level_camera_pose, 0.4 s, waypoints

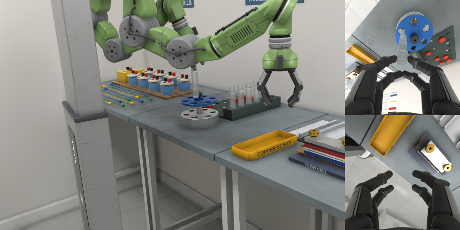R 279 302 1065, 0 100 0, 97 0 -24, 42, tips 19 -28 146, 18 29 146, -18 29 147, -18 -29 147. L 78 254 1502, 35 94 -1, 4 0 100, 18, tips 18 16 146, 18 -18 146, -18 -6 142, -18 6 142. Base. Camera 508, -2 29 96, 100 8 0
R570576516500600500597500476042t500500500i500500500m500500500r500500500 L520563626535594499504500600018t500500500i500500500m500500500r500500500 B500500500

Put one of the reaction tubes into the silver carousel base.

Rt500501500 L517567624534594498505500600004t500489496i500516494m500504499r500496499
